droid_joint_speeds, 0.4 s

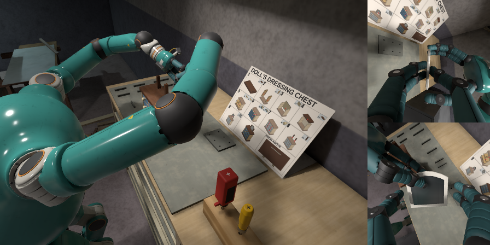R joints 143 59 -94 82 135 -65 76, 568 -9 290, 10 56 -82, 90 -41 -17, 102, tips 0 -60 145, 12 59 147, -12 58 147. L joints 108 72 -54 110 -82 44 -14, 566 22 299, 42 -77 -48, -9 -56 82, 0, tips 0 7 145, 12 -9 146, -12 -9 146. Torso joints 377. Base. Camera 199 -667 689, 36 71 -60, 89 -45 0

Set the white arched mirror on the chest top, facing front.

[0.05, 0.06, 0.05, -0.04, 0.03, -0.14, -0.02, 0.19, 0.000, 0.000, 0.000, 0.000, 0.000, 0.000, 0.000, 0.000, 0.000, 0.00, 0.00, 0.00, 0.00, 0.00, 0.00, 0.00, 1.00, 0.000, 0.000, 0.000, 0.000, 0.000, 0.000, 0.000, 0.000, 0.000, 0.000, 0.000, 0.000, 0.000]
